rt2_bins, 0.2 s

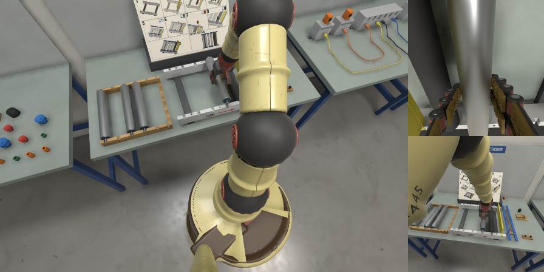R 556 -373 105, 37 -14 -92, 37 93 0, 47. Base. Camera 26 146 902, 34 -27 -90, -62 -78 0

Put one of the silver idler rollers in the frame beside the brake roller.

0 128 128 126 128 128 128 184 128 128 128
